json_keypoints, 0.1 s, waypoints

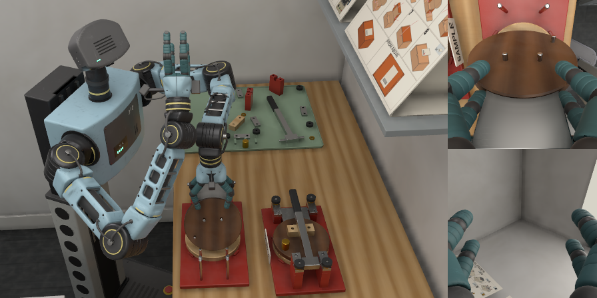R 351 -72 679, -25 60 76, 29 -70 65, 99, tips 19 -58 131, 19 58 131, -19 58 131, -19 -58 131. L 440 -92 205, 5 -9 -99, -92 -40 -1, 65, tips 19 41 131, 19 -41 131, -19 -48 131, -19 48 131. Base. Camera 876 -1110 1282, -28 73 -63, 93 36 0
{"right": {"points": [381.2, -144.4, 588.2, 333.5, -30.2, 639.8, 367.8, -113.7, 718.0], "thumb": [18.6, -57.8, 130.9], "index": [18.6, 57.9, 131.3], "middle": [-18.6, 57.9, 131.0], "ring": [-18.6, -58.0, 131.1]}, "left": {"points": [434.5, -81.2, 324.2, 401.3, -108.7, 204.5, 479.1, -74.7, 205.2], "thumb": [18.6, 40.6, 131.1], "index": [18.6, -40.5, 131.0], "middle": [-18.6, -48.0, 130.7], "ring": [-18.6, 48.3, 130.6]}, "base": [0.0, 0.0, 0.000]}

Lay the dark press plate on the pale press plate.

{"right": {"points": [380.2, -141.0, 588.6, 332.1, -26.6, 639.5, 366.3, -109.8, 718.3], "thumb": [18.6, -58.2, 130.9], "index": [18.6, 57.8, 131.3], "middle": [-18.6, 57.3, 131.2]}, "left": {"points": [415.9, -32.8, 300.0, 390.6, -80.7, 184.8, 468.1, -46.8, 184.8], "thumb": [18.6, 40.8, 131.1], "index": [18.6, -40.9, 131.0], "middle": [-18.6, -0.7, 120.7], "ring": [-18.6, 0.7, 120.5]}, "base": [-0.1, 0.3, 0.000]}
